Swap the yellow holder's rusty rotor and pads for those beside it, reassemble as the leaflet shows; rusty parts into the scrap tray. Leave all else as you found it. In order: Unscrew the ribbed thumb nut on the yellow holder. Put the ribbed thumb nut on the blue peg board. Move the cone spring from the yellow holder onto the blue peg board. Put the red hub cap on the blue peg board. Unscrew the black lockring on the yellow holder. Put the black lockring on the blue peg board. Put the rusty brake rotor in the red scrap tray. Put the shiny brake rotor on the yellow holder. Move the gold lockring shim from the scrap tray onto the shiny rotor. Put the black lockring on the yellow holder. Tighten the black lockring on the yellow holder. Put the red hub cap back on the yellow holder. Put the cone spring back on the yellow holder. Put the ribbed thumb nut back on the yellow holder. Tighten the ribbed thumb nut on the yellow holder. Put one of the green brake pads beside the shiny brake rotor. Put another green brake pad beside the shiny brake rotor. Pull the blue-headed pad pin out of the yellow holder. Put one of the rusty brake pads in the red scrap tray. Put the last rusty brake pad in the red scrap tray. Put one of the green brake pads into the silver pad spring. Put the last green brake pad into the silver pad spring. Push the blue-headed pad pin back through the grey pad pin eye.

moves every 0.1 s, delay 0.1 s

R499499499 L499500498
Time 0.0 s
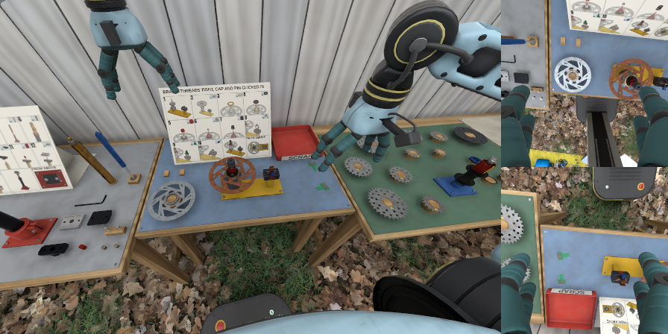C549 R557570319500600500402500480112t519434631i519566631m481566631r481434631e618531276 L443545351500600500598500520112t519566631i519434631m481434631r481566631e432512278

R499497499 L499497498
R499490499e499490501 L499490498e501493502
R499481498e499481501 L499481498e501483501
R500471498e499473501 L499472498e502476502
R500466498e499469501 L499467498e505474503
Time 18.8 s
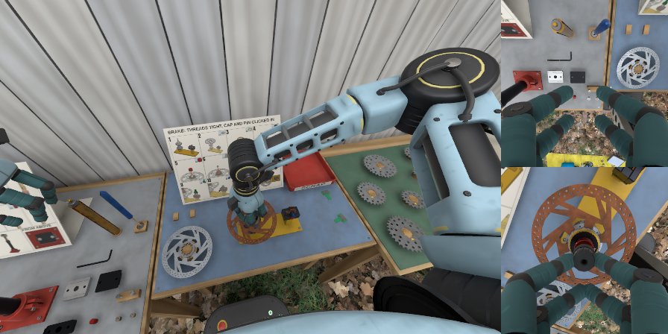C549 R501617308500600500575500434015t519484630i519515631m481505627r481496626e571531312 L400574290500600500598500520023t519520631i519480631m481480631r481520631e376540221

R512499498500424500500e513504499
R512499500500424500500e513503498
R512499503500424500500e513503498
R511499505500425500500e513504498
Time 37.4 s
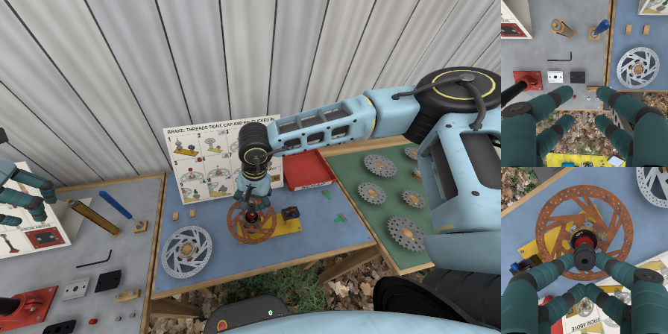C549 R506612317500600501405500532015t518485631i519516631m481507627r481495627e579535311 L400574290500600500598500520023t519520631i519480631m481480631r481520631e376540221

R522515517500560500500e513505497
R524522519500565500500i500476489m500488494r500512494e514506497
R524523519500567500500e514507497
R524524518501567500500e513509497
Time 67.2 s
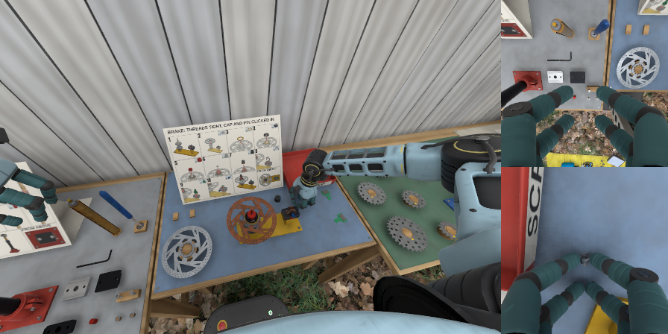C549 R552654339497600498545500411010t519488631i519513631m481507631r481492631e603557300 L400574291500600500598500520023t519520631i519480631m481480631r481520631e376540221

Rr500500499
hold
hold
hold
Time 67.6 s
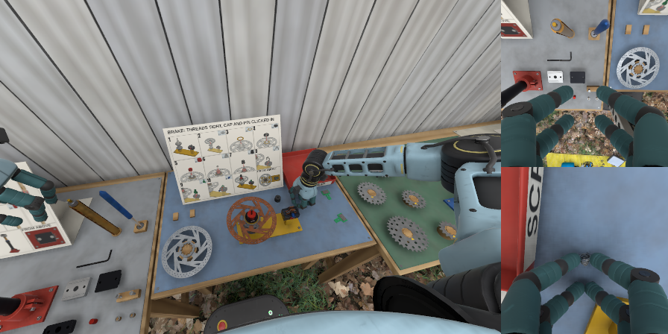C549 R552654339497600498545500411009t519488631i519513631m481507631r481492631e603557300 L400574291500600500598500520023t519520631i519480631m481480631r481520631e376540221

hold
R501499499499501502500
R501497500498502505500
R502496500496505510500
R503496500493509516500
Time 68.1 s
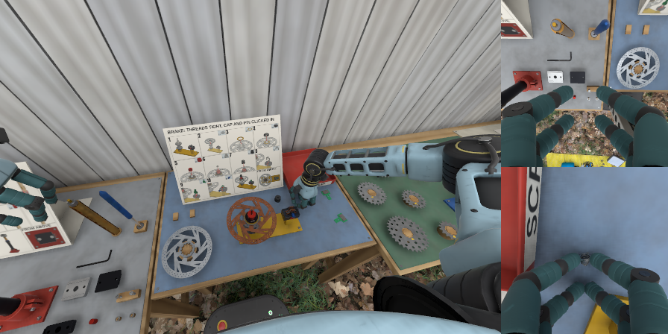C549 R551654339494600497544500410009t519488631i519513631m481507630r481492630e603557299 L400574291500600500598500520023t519520631i519480631m481480631r481520631e376540221

R503496500491512521500
R504496500491514525500
R504496501492515526500t500501500
R505496501493516527500i500498500
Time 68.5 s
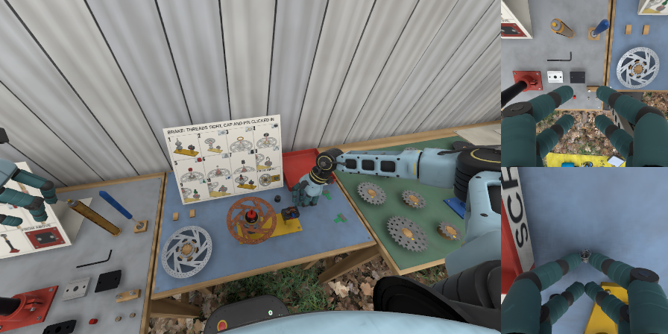C549 R552652339471595490532500405007t519489630i519512631m481507630r481492630e608559295 L400574291500600500598500520023t519520631i519480631m481480631r481520631e376540221

R505497500494516528500
R506497499495516528500
R506498499496516528500
R506498499497516528500
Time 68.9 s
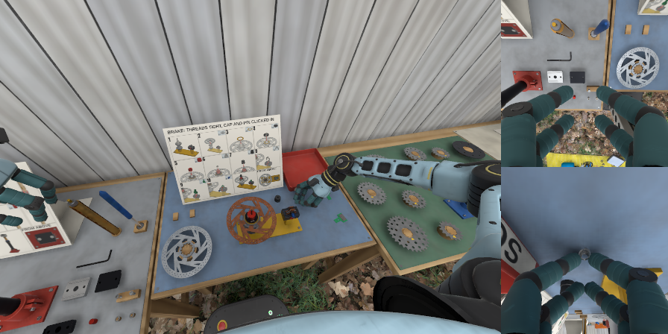C549 R552651339443581491515500401007t519489631i519512631m481507630r481492630e612562289 L400574291500600500598500520023t519520631i519480631m481480631r481520631e376540221

R506499499498514525500
R505501499500511520500
R505502499500508514500
R504502498
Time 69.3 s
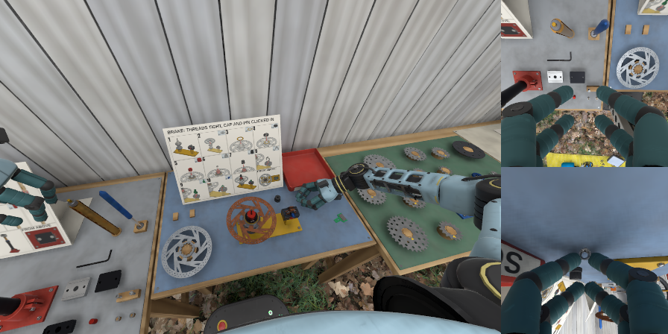C549 R553651339423564500500500400006t519489631i519512631m481508630r481492630e615566284 L400574291500600500598500520023t519520631i519480631m481480631r481520631e376540221

hold
R502501499
hold
R501500499
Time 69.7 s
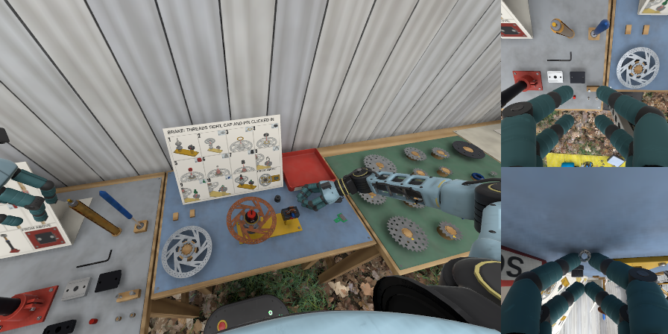C549 R554651339420560502498500400007t519489631i519512631m481507630r481492630e615568283 L400574291500600500598500520023t519520631i519480631m481480631r481520631e376540221

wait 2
Ri500499500
Ri500499500
Rt500499500i500501500m500501500r500499500
Rt500496500i500504500m500504500r500496500
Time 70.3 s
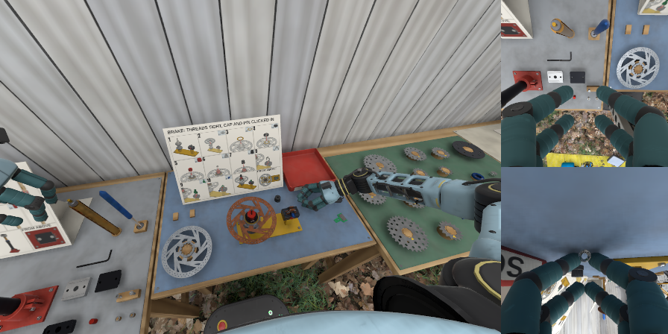C549 R554651339420560502497500400007t519489631i519512631m481508630r481492630e615568283 L400574291500600500598500520023t519520631i519480631m481480631r481520631e376540221

Rt500494500i500506500m500506500r500494500
Rt500493500i500507500m500508500r500492500
Rt500493500i500507500m500507500r500493500
Ri500506500
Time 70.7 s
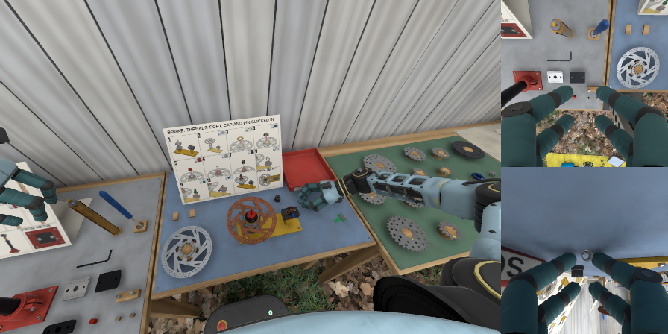C549 R554651339420560502497500400017t519483631i519516631m481514630r481486630e615568283 L400574291500600500598500520023t519520631i519480631m481480631r481520631e376540221

R500500499500500499500t500496500i500505500
R498498499500500493500t500500501i500501501
R497497499500500487500t500504499i500493498m500494498r500507498
R495496499500500479500t500509498i500485496m500487496r500513496
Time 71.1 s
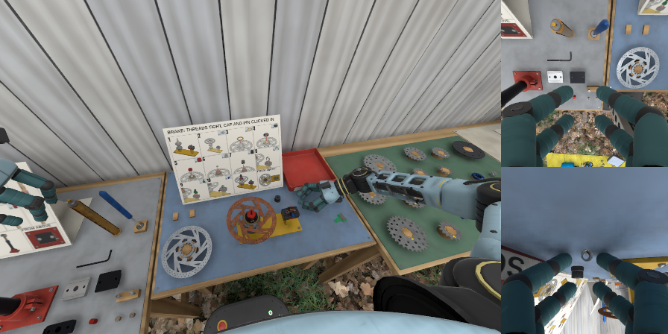C549 R554651339422563502497500400025t518480631i519520631m481517630r481483630e615567283 L400574291500600500598500520023t519520631i519480631m481480631r481520631e376540221

R493497499500500473500t500511496i500482493m500483494r500516494
R493498500500500469500t500510497i500485495r500513495
R493500500500500467500t500496502i500508503m500510503r500490503e490482519
R493501501500500466500i500513505r500489504e484484525
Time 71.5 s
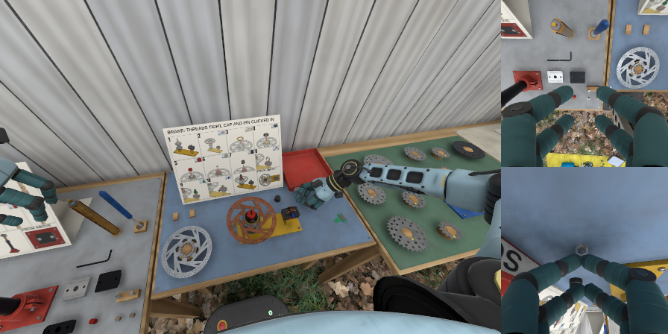C549 R553651339444583501498499400000t518491628i519504626m481506627r481494627e616562284 L400574291500600500598500520023t519520631i519480631m481480631r481520631e376540221

R493502501500500466500e478486530
R494502501500500466500m500506502e472487534
R496503501500500467500
R497504501501500474500t500499500
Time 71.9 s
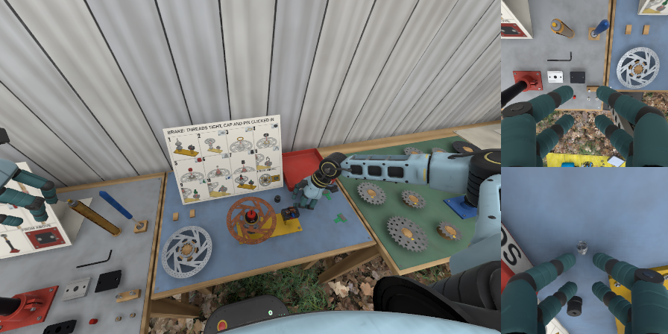C549 R551652339477597500498499400017t518483631i519517631m481517631r481483631e610557292 L400574291500600500598500520023t519520631i519480631m481480631r481520631e376540221

R499505501501500482500
hold
hold
hold
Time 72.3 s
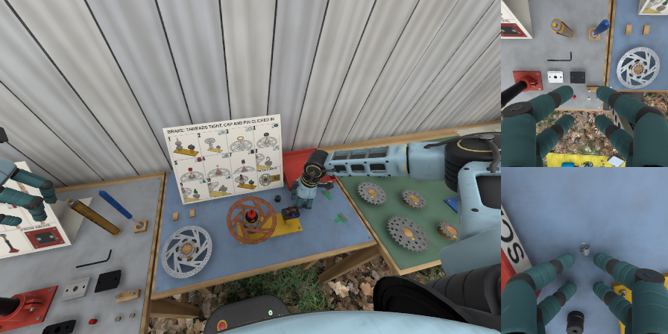C549 R551654339496600500497500400019t518482631i519517631m481517631r481483631e604555299 L400574290500600500598500520023t519520631i519480631m481480631r481520631e376540221

R500500499
R500500499
hold
R502500499t500502499i500497499m500496499r500504499
R504500499t500506498i500491497m500490497r500510497
R507500499t500509497i500486495m500485494r500515494
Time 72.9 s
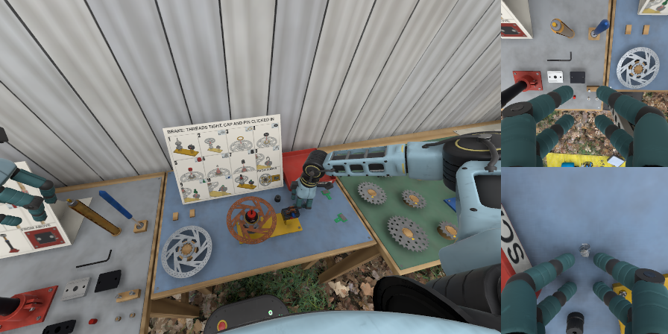C549 R551654339497600500498500400018t518483631i519517631m481517631r481483631e603555300 L400574291500600500598500520023t519520631i519480631m481480631r481520631e376540221

R508500498t500499501i500501501m500502501r500498501
R507500498r500493502
Ri500509503
hold
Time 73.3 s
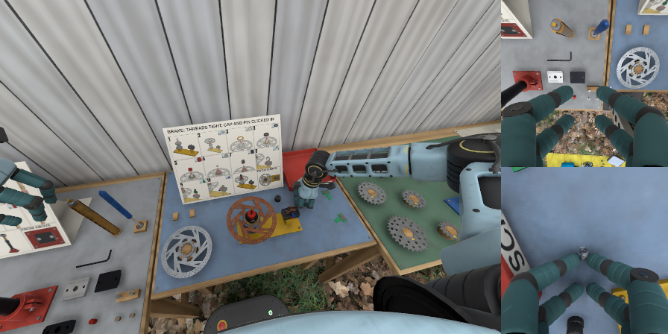C549 R553654339496600500497500400010t518486630i519512630m481512630r481489630e604555299 L400574291500600500598500520023t519520631i519480631m481480631r481520631e376540221

Rt500498501
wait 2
Rt500504500i500496500m500495500r500504500
Rt500505500
Rm500494500r500505500
